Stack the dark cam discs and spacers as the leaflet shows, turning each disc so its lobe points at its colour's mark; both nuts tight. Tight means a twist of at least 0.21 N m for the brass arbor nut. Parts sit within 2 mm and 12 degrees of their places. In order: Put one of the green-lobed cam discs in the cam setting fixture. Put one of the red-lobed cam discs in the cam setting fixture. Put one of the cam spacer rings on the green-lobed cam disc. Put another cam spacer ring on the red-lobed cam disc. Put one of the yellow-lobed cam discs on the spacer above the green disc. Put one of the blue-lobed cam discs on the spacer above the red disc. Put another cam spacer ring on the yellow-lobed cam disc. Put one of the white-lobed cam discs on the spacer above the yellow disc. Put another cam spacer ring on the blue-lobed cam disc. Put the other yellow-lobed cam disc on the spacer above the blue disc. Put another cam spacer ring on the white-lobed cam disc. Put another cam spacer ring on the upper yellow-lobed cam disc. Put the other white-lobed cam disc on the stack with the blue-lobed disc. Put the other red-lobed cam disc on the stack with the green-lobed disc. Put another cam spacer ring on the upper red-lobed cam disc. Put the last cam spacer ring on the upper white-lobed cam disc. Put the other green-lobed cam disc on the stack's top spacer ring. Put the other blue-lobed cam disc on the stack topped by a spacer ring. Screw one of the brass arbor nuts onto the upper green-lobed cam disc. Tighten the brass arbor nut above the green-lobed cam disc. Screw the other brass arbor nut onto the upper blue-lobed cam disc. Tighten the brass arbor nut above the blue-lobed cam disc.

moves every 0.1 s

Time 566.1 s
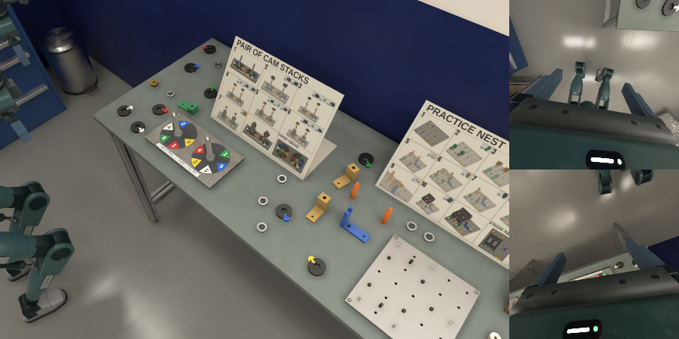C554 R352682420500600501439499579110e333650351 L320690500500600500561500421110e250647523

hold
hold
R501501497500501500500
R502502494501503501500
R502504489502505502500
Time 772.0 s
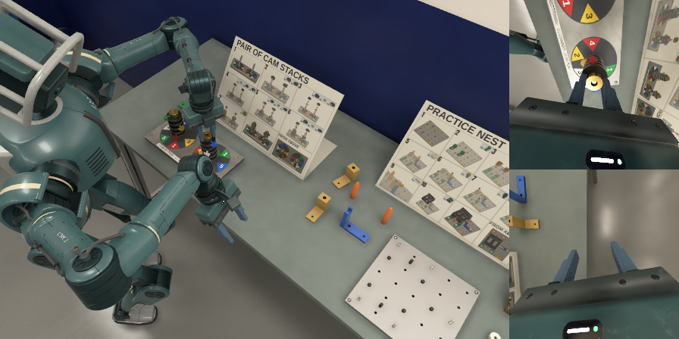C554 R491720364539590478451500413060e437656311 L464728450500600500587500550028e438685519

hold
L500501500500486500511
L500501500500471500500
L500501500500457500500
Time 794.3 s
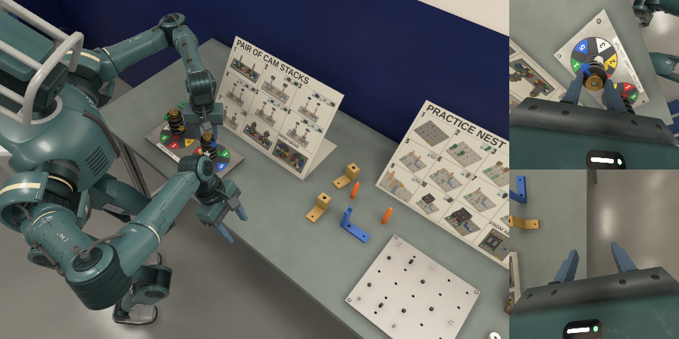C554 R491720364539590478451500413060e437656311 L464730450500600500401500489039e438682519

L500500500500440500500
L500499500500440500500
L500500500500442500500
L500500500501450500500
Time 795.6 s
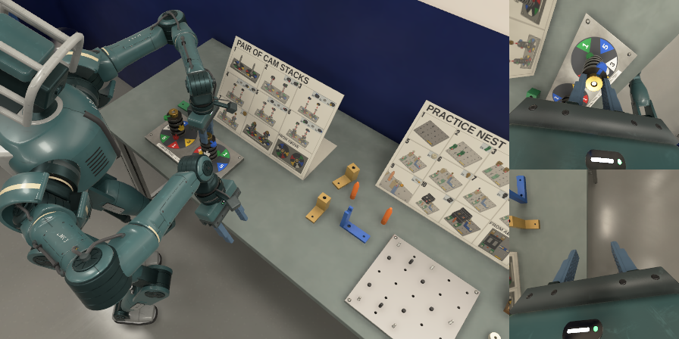C554 R491720364539590478451500413060e437656311 L464729450500600500458500409028e438680519

L500500500499551500500
L500500500500555500500e500503501
L500500500500556501500
L500500500500557501500
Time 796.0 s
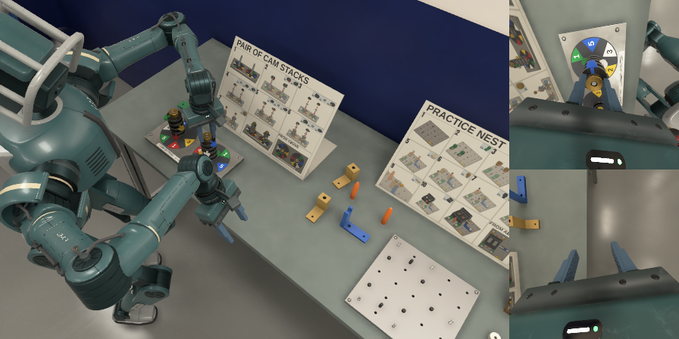C554 R491720364539590478451500413060e437656311 L464730450500600500407500463028e438681519

L500500500500557501500e500502501
L500500500500556501500
L500500500500556501500
L500500500500552501500
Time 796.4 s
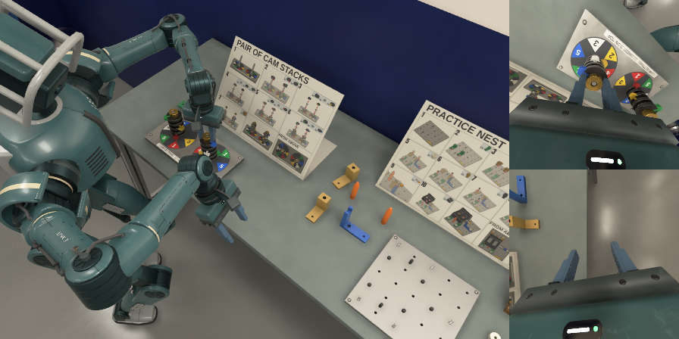C554 R491720364539590478451500413060e437656311 L464730450500600500409500542028e438683519

L500500500500547501500e500499500
L500500500500537501500
L500500500500529500500
L500500500500526500500
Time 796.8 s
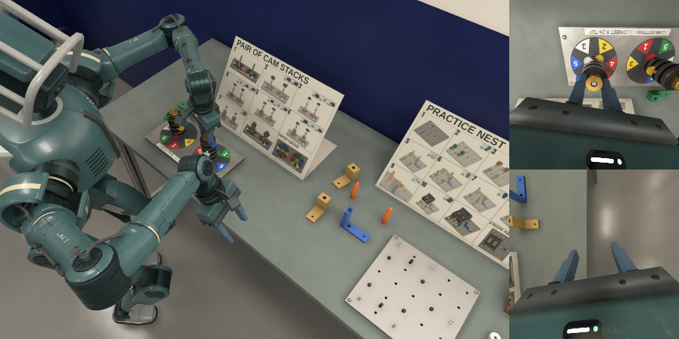C554 R491720364539590478451500413060e437656311 L464730450500600500445500583028e438683519

L500500500500524500500
L500500500500519500500
L500500500500513500500
L500500500500510500500
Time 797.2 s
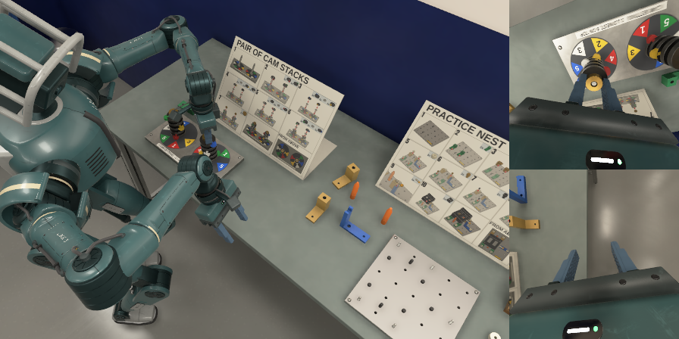C554 R491720364539590478451500413060e437656311 L464730450500600500468500595028e438684519

L500500500500509500500
L500500500500509500500
L500500500500510500500
L500500500500510500500
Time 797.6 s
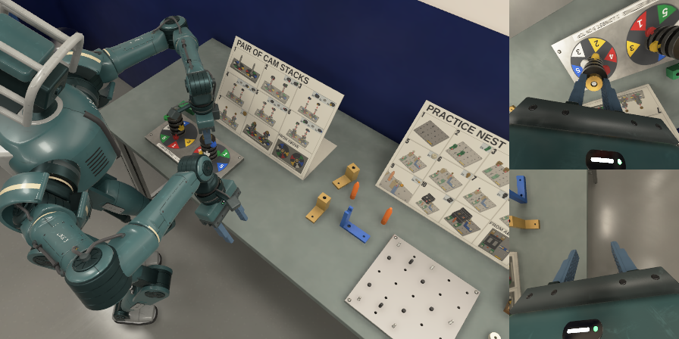C554 R491720364539590478451500413060e437656311 L464730450500600500479500598028e438684519

L500500500500510500500
L500500500500510500500
L500500500500498500500
L500500500500494500500
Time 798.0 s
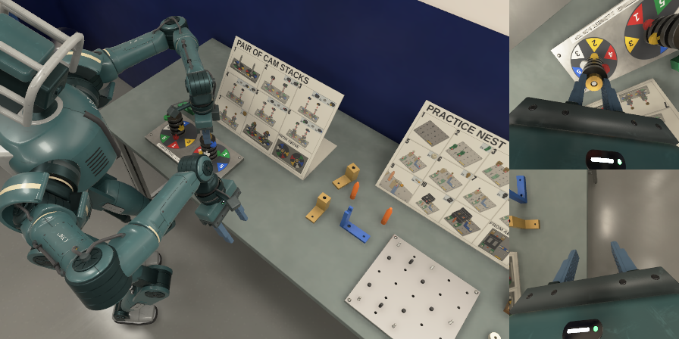C554 R491720364539590478451500413060e437656311 L464730450500600500486500599029e438684519

hold
hold
hold
L500500500500506500500
L500500500500513500500
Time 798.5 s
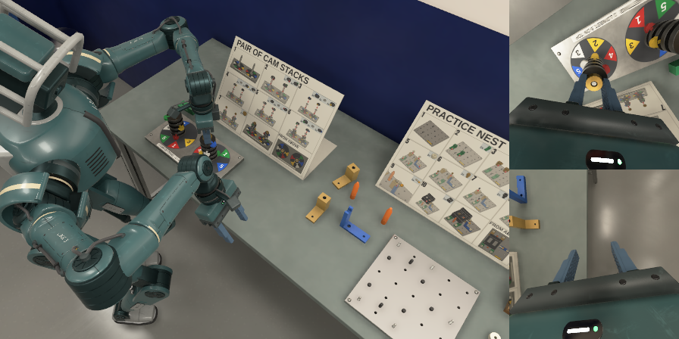C554 R491720364539590478451500413060e437656311 L464730450500600500485500599028e438684519

L500500500500519500500
L500500500500519500500
L500500500500513500500
hold
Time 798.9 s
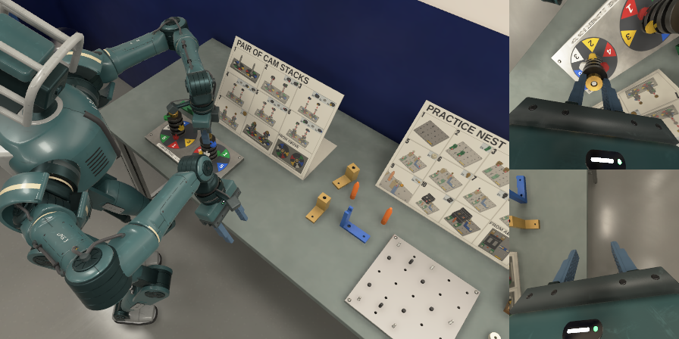C554 R491720364539590478451500413060e437656311 L464730450500600500506500600029e438685519

hold
L500500500500501500511
hold
hold
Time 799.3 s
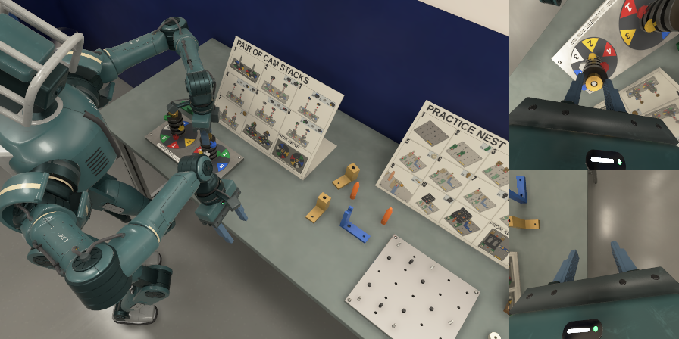C554 R491720364539590478451500413060e437656311 L464730450500600500507500600040e438685519

hold
L500498500
L500489500
L499476501500500500520
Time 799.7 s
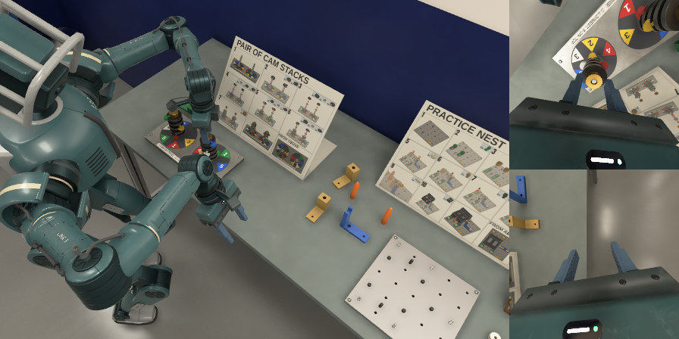C554 R491720364539590478451500413060e437656311 L464727450500600500508500600040e438684519

L497462504
L494453509e492469505
L489455517e484466512
L484463526e476470519
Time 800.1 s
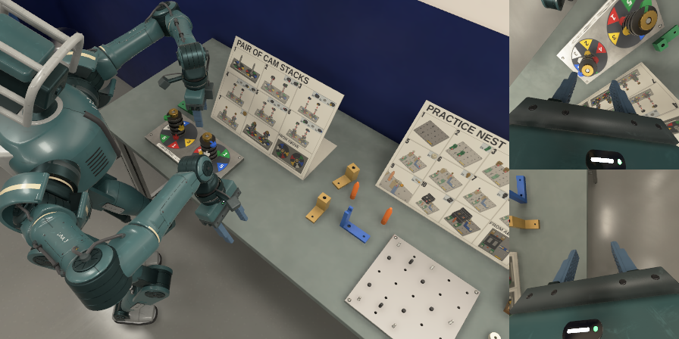C554 R491720364539590478451500413060e437656311 L460709455500600500508500600060e435673521

L478475535e467480528
L474483540e463491532
L477491535
L485496525
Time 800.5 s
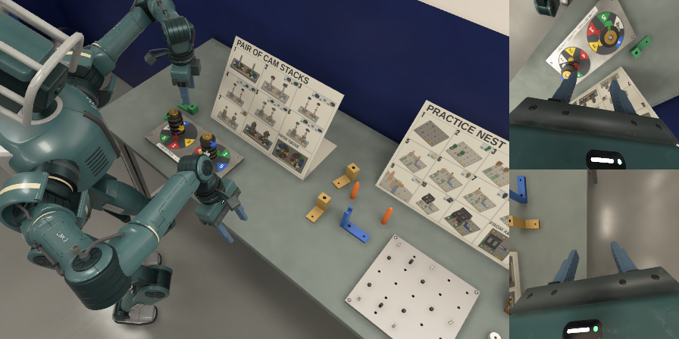C554 R491720364539590478451500413060e437656311 L451702469500600499508501600060e421669533

L493499512
hold
hold
L500500500
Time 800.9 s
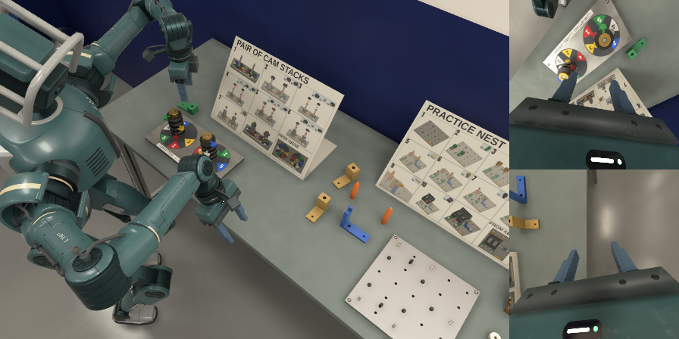C554 R491720364539590478451500413060e437656311 L450702471500600500508500600060e418670535

hold
hold
hold
hold
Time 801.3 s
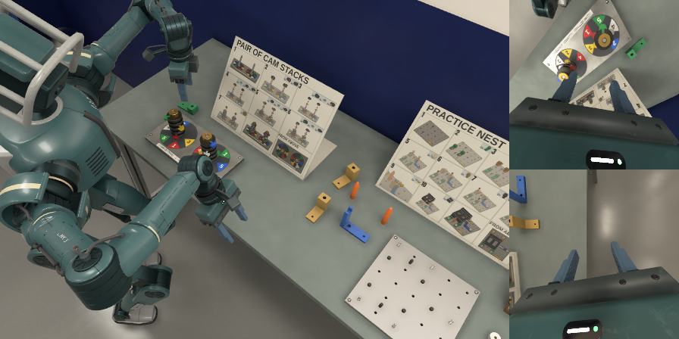C554 R491720364539590478451500413060e437656311 L450702471500600500508500600060e418670535

hold
hold
